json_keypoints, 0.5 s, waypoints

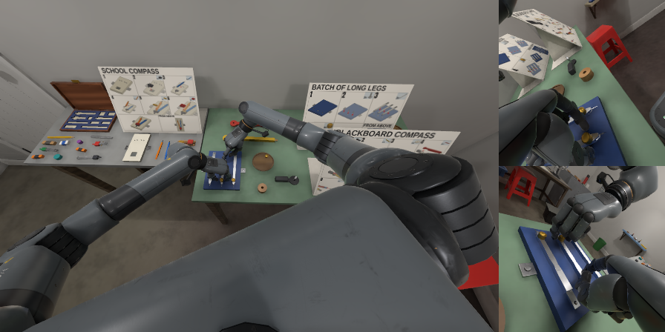R 542 -134 20, -2 15 -99, -14 98 15, 0, tips 35 77 94, 30 110 121, 6 40 65, -13 38 59. L 432 -34 34, 0 0 -100, 25 97 0, 13, tips 17 -26 123, 25 -66 125, 6 -44 73, -13 -41 65. Base. Head -24 61. Camera 109 -26 696, 44 -19 -88, -40 -92 0
{"right": {"points": [544.1, -152.0, 138.9, 543.2, -144.2, 18.8, 540.4, -124.6, 21.7], "thumb": [35.0, 77.2, 94.1], "index": [29.5, 109.9, 120.6], "middle": [5.6, 40.2, 64.9], "ring": [-13.0, 37.8, 59.5]}, "left": {"points": [431.5, -34.5, 154.3, 436.1, -18.2, 34.4, 427.6, -50.2, 34.3], "thumb": [16.5, -25.6, 123.2], "index": [25.3, -66.5, 124.6], "middle": [5.6, -44.0, 73.1], "ring": [-13.2, -40.8, 65.1]}, "base": [0.0, 0.0, 0.000], "head": [-0.413, 1.073]}

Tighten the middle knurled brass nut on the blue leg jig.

{"right": {"points": [544.0, -151.7, 136.3, 543.3, -145.3, 16.0, 540.5, -125.6, 18.7], "thumb": [35.0, 77.0, 94.3], "index": [30.5, 104.9, 122.7], "middle": [5.6, 39.6, 65.0], "ring": [-12.8, 37.8, 59.4]}, "left": {"points": [432.5, -35.0, 186.3, 437.0, -18.7, 66.4, 428.6, -50.6, 66.3], "thumb": [16.6, -25.0, 123.1], "index": [24.8, -67.3, 124.5], "middle": [5.6, -43.5, 74.6], "ring": [-13.4, -41.0, 65.7]}}
